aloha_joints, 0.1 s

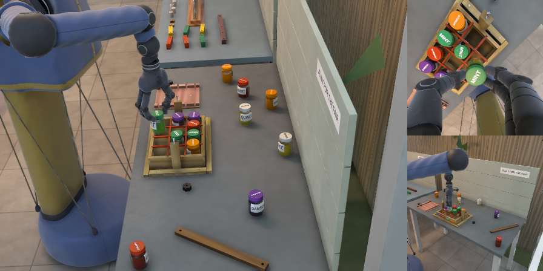R joints 117 51 -118 132 -74 7 -65, 568 -270 183, 0 0 -100, -60 -80 0, 36, tips 0 -30 176, 15 28 178, -15 29 178. Torso joints 694. Base. Camera 1214 -1734 1185, -25 78 -58, 96 27 -6
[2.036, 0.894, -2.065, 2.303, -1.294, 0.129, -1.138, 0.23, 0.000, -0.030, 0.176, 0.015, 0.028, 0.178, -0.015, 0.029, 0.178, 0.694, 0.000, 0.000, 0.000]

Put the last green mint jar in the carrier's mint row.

[2.001, 0.893, -2.073, 2.296, -1.281, 0.092, -1.143, 0.14, 0.000, -0.017, 0.172, 0.015, 0.018, 0.175, -0.015, 0.018, 0.175, 0.694, 0.000, 0.000, 0.000]
